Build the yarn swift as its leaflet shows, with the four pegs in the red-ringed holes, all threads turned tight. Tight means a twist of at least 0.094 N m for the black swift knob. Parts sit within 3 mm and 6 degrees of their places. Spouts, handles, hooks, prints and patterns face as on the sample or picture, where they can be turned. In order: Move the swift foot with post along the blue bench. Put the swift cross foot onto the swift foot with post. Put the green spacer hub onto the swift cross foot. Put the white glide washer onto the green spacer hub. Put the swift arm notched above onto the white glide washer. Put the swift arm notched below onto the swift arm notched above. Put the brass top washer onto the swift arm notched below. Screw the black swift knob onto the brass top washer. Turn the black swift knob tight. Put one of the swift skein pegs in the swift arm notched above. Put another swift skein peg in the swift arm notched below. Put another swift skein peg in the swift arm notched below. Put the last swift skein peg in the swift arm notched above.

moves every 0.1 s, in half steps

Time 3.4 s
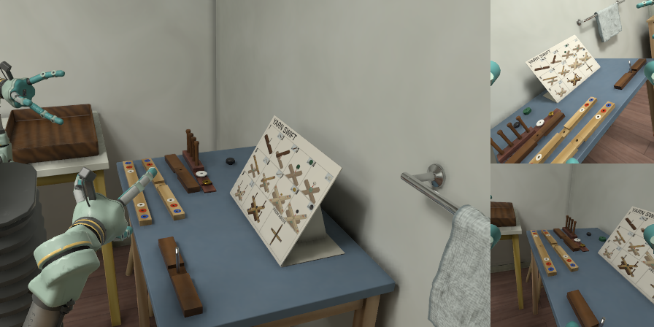C525 R441613454510507599591539488142t500418647i571541647m429541647e400668384 L364602575593507463464484408142t500582647i571459647m429459647e314665580

R498498499 L498498499
R498494499 L498494499
R498484499e500486500 L498484499e500486500
R498468499e500470500 L498468499e500470500
R500452498e500454500 L500452498e500454500
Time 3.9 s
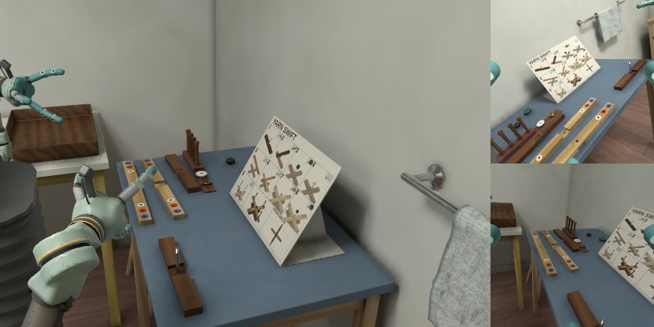C525 R441611454510507599591539488142t500418647i571541647m429541647e400666384 L364600575593507463464484408142t500582647i571459647m429459647e314663581

R498438499e506444500 L500438498e501442506
R498434499e510440499 L500432498e504438509
R498436499e506442500 L498436499e504440507
R500442498e502444500 L498442499e502444501
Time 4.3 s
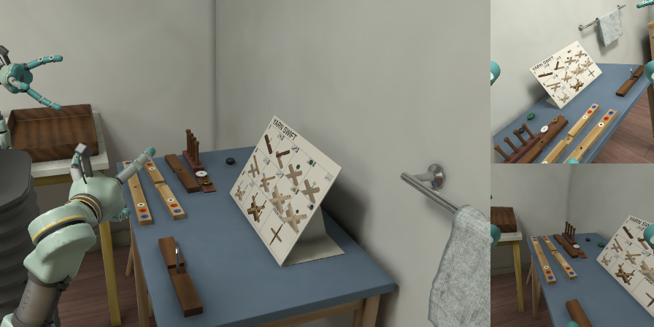C525 R441601454510507599591539488142t500418647i571541647m429541647e401657384 L365589575593508463464484408142t500582647i571459647m429459647e315653582

R500444498e500446500 L498444499e500448498
R500446498e498446500 L498444499e500448498
R498444499e500446500 L498444499e500446498
R498442499e500446500 L498442499e500446500
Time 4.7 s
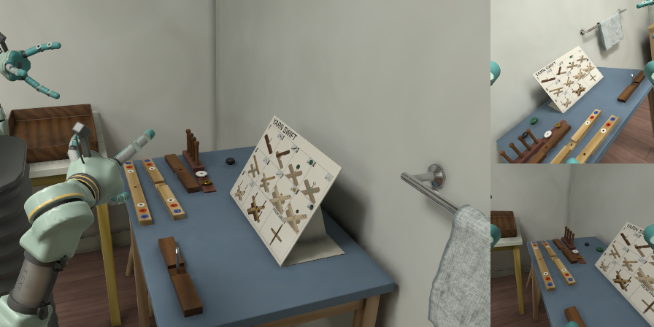C525 R441592454510507599591539488142t500418647i571541647m429541647e401648384 L364581575593507463464484408142t500582647i571459647m429459647e315644582

R498444499e500446500 L498444499e500446498
R498444499e500446500 L498444499e502446500
R498446499e498448500 L498446499e501448496
R498454499e490452502 L500454498e499454488
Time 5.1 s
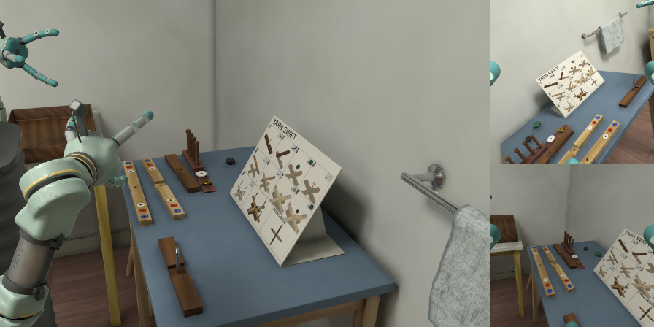C525 R441583454510507599591539488142t500418647i571541647m429541647e401639384 L364572575593507463464484408142t500582647i571459647m429459647e315635582

R498468499e488464503 L500468498e496468484
hold
hold
hold
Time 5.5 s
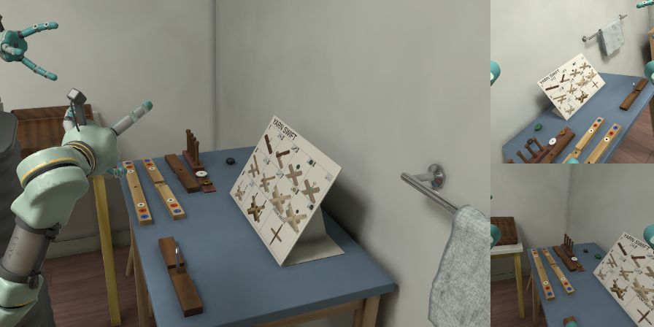C525 R441579454510507599591539488142t500418647i571541647m429541647e399634384 L365568575593507463464484408142t500582647i571459647m429459647e314631580

L498496499
hold
hold
hold
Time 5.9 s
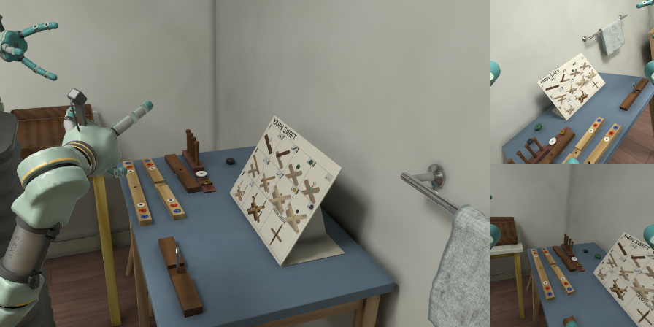C525 R441579454510507599591539488142t500418647i571541647m429541647e399634384 L365568575593507463464484408142t500582647i571459647m429459647e314631580

B502502494
B505505484
B508509471
B511513460
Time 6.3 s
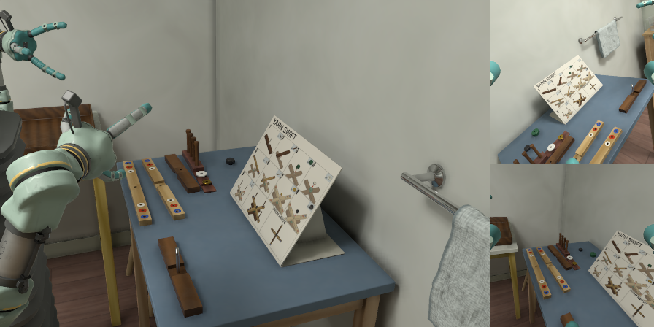C525 R441579451516507598590539482142t500418647i571541647m429541647e397634384 L372568575590508457459484410142t500582647i571459647m429459647e320631583

B515516450
B518519441
B520521434
B521523428
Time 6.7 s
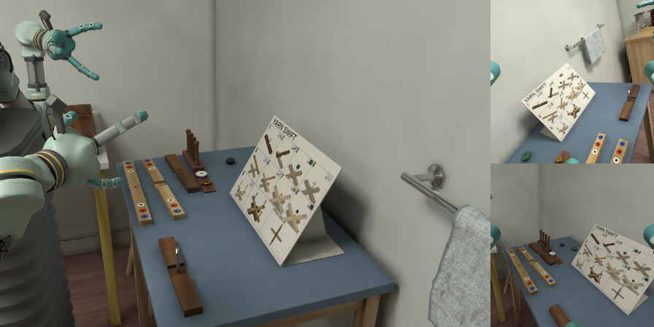C525 R441579442534507594586539466142t500418647i571541647m429541647e386634384 L396568578581507442443484419142t500582647i571459647m429459647e345631593

B523523424
R498498499 B524524421
B524524421
B523524422
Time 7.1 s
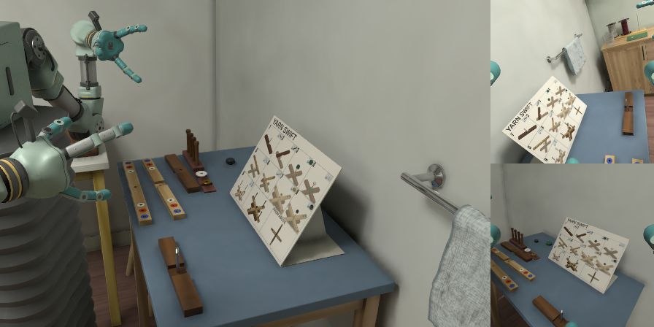C525 R439579430555507583575539447142t500418647i571541647m429541647e372634386 L426568573565507424426484435142t500582647i571459647m429459647e380631600

B522523426
B521522431
B519520438
B516517446
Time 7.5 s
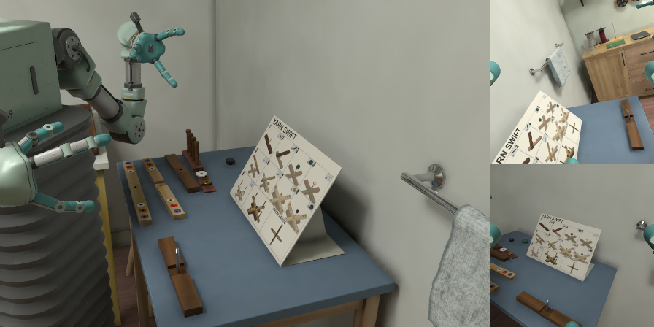C525 R435579421570507571563539433142t500418647i571541647m429541647e360634392 L451568563549507413415484451142t500582647i571459647m429459647e412631599

B513514455
B510510466
B506507478
B502503490
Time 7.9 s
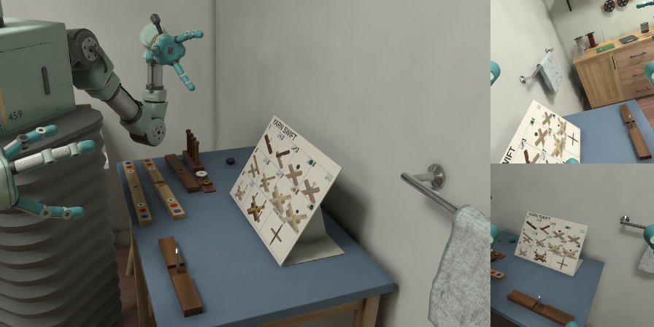C525 R432579417576507564557539428142t500418647i571541647m429541647e354634395 L461568557541508409410484459142t500582647i571459647m429459647e428631596

hold
hold
hold
hold
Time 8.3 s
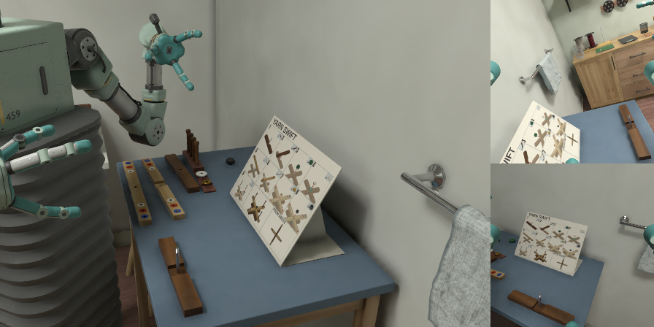C525 R431579417576507564557539428142t500418647i571541647m429541647e353634395 L460568557541507409410484459142t500582647i571459647m429459647e428631595

hold
hold
hold
hold
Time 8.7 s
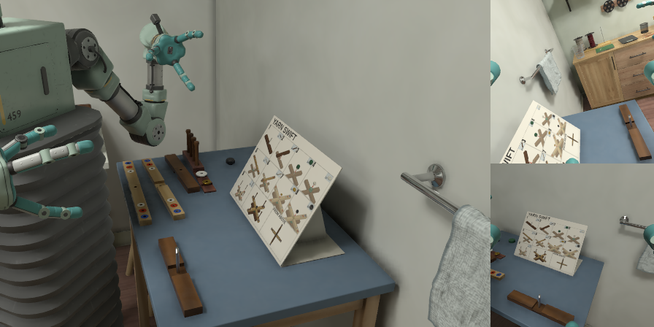C525 R432579417576507564557539428142t500418647i571541647m429541647e353634395 L461568557541507409410484459142t500582647i571459647m429459647e428631595

L504500491504500501500t500493500i494503500m506503500
L515504480511500503500t500488500i489506500m511506500
L532508463522500505500t500489500i490506500m510506500
L545512449531500509500t500491500i491506500m509506500
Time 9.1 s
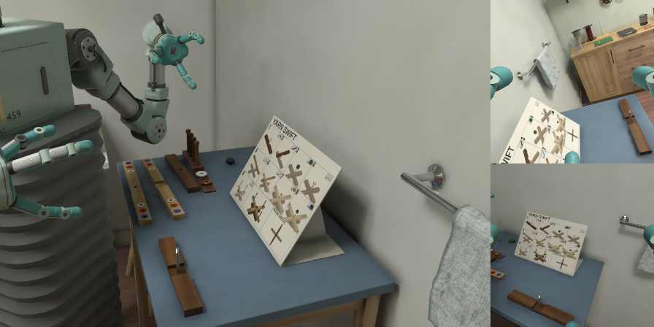C525 R432579417576507564557539428142t500418647i571541647m429541647e353634395 L464569553540515410411485458123t500570647i560465647m440465647e429629597

L552518437537502509500t500494500i491506500m509506500
L555522431540502511500t500495500i490506500m510506500e547438540
L554524427542502510500t500495500i490505500m510505500e554432536
L549526426542502512500t500493500i490505500m510505500e560422534
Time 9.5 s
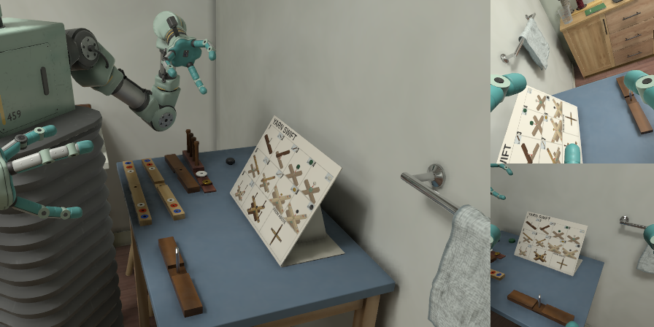C525 R432579417576507564557539428142t500418647i571541647m429541647e353634395 L474574542537538415411489456100t500562647i548472647m452472647e436620604

L545528425542502512500t500492500i490505500m510505500e564414531
L539532424542502512500t500492500i492505500m508505500e568408524
L530534424542502512500t500492500i496503500m504503500e571404513
L524538424542502512500t500491500i497502500m503502500e578402497
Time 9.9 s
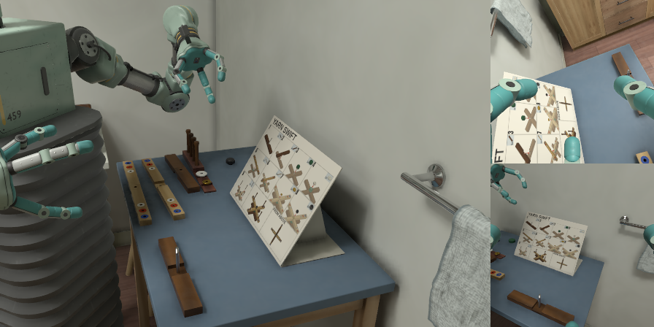C525 R432579417576507564557539428142t500418647i571541647m429541647e353634395 L480580529532560427411493456080t500552647i540477647m460477647e447606608

L516540424542504512500t500492500e582408481
L510544423542504512500t500494499i488507498m512507498e587418460
L502546425542504512500t500498500i499500500m500500499e590430438
L494550425542504512500t500499500i502499500m498499500e589444418
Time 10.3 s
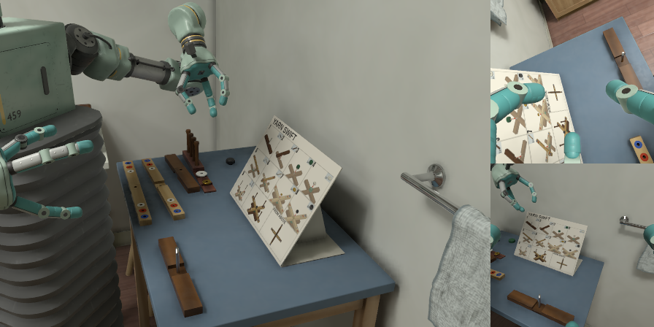C525 R432579417576507564557539428142t500418647i571541647m429541647e353634395 L482589517525578443410497456068t500545647i535480646m465480646e460592603

L483554424542506512500
L477558423540506513500
L468562423541506514500m499499500
L464568424539506515500e558470395
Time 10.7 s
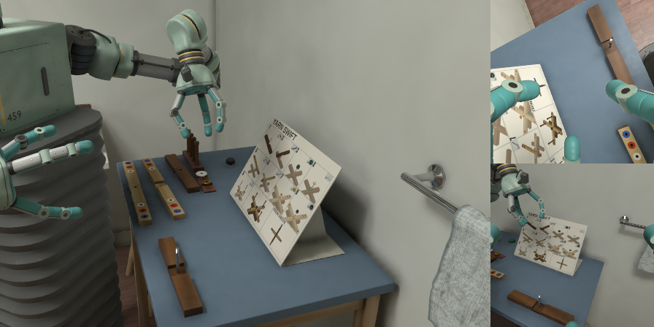C525 R432579417576507564557539428142t500418647i571541647m429541647e353634395 L478599505517591462409500459072t500545647i538478647m462478646e474585587

L459574428538506513500e550470395
L458582430536506514500e541472401
L455590435534506512500e531486401
L456596439532506513500e524496405
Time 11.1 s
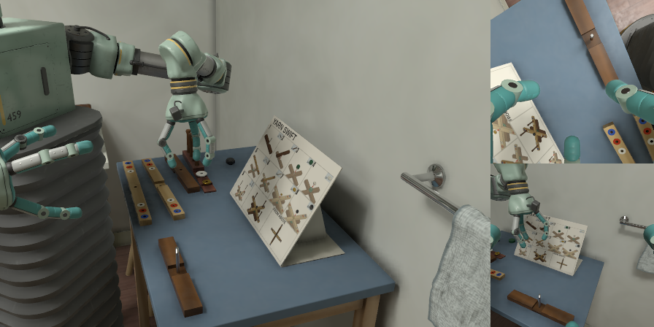C525 R432579417576507564557539428142t500418647i571541647m429541647e353634395 L472613494509598481407501462073t500545647i538478647m462478646e481581570

L457604445530504511500e514514408
L461612450526504512500e505530414
L467618459521504509500e497542431
L473622468517504508500e491548447
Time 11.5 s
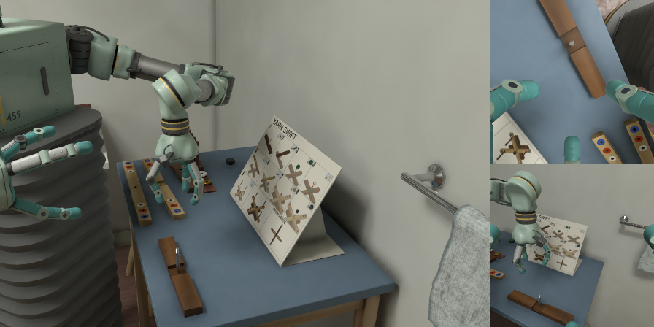C525 R432579417576507564557539428142t500418647i571541647m429541647e353634395 L466632486502600496406501465073t500545647i538478647m462478646e483584556

L480616478512502505500e489544466
L487606489e489538480
L493582496e488536493
L496556501
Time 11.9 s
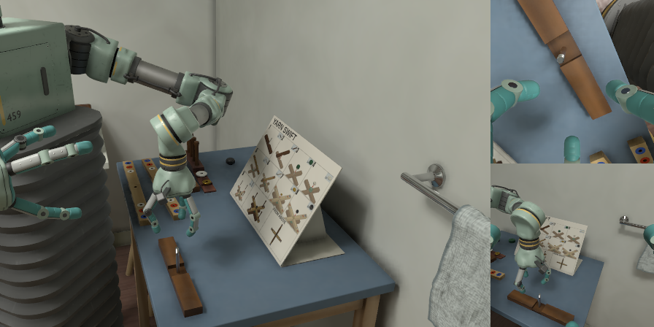C525 R432579417576507564557539428142t500418647i571541647m429541647e353634395 L463649484500600500406500465073t500545647i538478647m462478646e481591551

L498528500
L499512502
hold
hold
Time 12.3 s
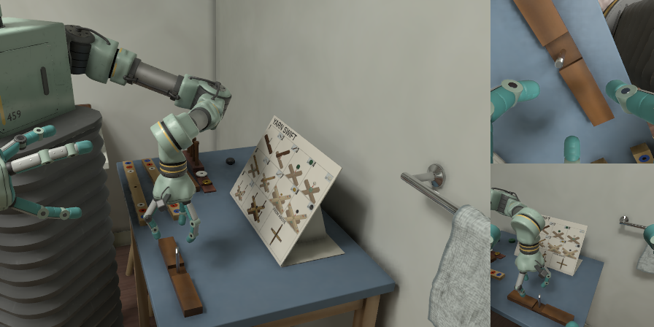C525 R432579417576507564557539428142t500418647i571541647m429541647e353634395 L464652484500600500406500465073t500545647i538478647m462478646e480593552

hold
hold
hold
L499496502
L497494503
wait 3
